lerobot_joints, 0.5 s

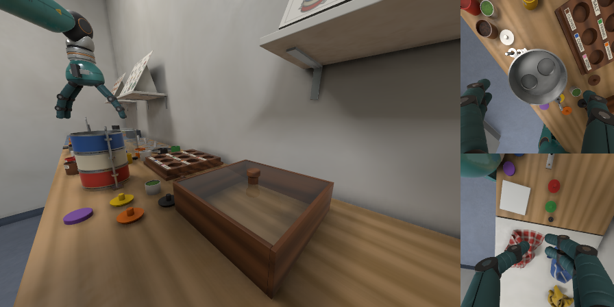R joints 93 97 -51 128 122 -103 45, 290 -296 283, -1 0 -100, 97 24 -1, 24, tips 0 -21 145, 12 20 146, -12 20 147. L joints 66 125 -75 73 -62 88 -68, 211 719 228, -1 0 -100, 83 -56 0, 126, tips 0 82 142, 12 -80 143, -12 -80 143. Torso joints 484. Base. Head 46 14. Camera 173 67 230, 68 70 -25, 72 -70 0
{"right_j1.pos": 93.0, "right_j2.pos": 96.9, "right_j3.pos": -51.4, "right_j4.pos": 128.3, "right_j5.pos": 122.0, "right_j6.pos": -102.6, "right_j7.pos": 45.0, "right_grip.pos": 19, "right_thumb_x.pos": 0.0, "right_thumb_y.pos": -20.9, "right_thumb_z.pos": 145.1, "right_index_x.pos": 11.5, "right_index_y.pos": 19.8, "right_index_z.pos": 146.3, "right_middle_x.pos": -11.5, "right_middle_y.pos": 19.9, "right_middle_z.pos": 146.5, "left_j1.pos": 66.0, "left_j2.pos": 124.9, "left_j3.pos": -75.3, "left_j4.pos": 73.2, "left_j5.pos": -62.1, "left_j6.pos": 87.9, "left_j7.pos": -68.3, "left_grip.pos": 100, "left_thumb_x.pos": 0.0, "left_thumb_y.pos": 81.9, "left_thumb_z.pos": 141.5, "left_index_x.pos": 11.5, "left_index_y.pos": -80.4, "left_index_z.pos": 143.0, "left_middle_x.pos": -11.5, "left_middle_y.pos": -80.4, "left_middle_z.pos": 142.5, "t1.pos": 483.5, "forward.pos": 0.0, "left.pos": 0.0, "turn_left.pos": 0.0, "pan.pos": 45.9, "tilt.pos": 14.3}

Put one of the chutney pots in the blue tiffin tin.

{"right_j1.pos": 93.0, "right_j2.pos": 97.0, "right_j3.pos": -51.4, "right_j4.pos": 128.3, "right_j5.pos": 122.0, "right_j6.pos": -102.6, "right_j7.pos": 45.0, "right_grip.pos": 19, "right_thumb_x.pos": 0.0, "right_thumb_y.pos": -20.6, "right_thumb_z.pos": 145.0, "right_index_x.pos": 11.5, "right_index_y.pos": 20.7, "right_index_z.pos": 146.7, "right_middle_x.pos": -11.5, "right_middle_y.pos": 20.2, "right_middle_z.pos": 146.6, "left_j1.pos": 66.0, "left_j2.pos": 124.4, "left_j3.pos": -71.7, "left_j4.pos": 78.8, "left_j5.pos": -64.5, "left_j6.pos": 87.0, "left_j7.pos": -64.5, "left_grip.pos": 94, "left_thumb_x.pos": 0.0, "left_thumb_y.pos": 69.2, "left_thumb_z.pos": 145.6, "left_index_x.pos": 11.5, "left_index_y.pos": -65.6, "left_index_z.pos": 146.7, "left_middle_x.pos": -11.5, "left_middle_y.pos": -67.2, "left_middle_z.pos": 146.7, "t1.pos": 483.5, "forward.pos": -0.2, "left.pos": -0.1, "turn_left.pos": 0.0, "pan.pos": 45.8, "tilt.pos": 14.3}
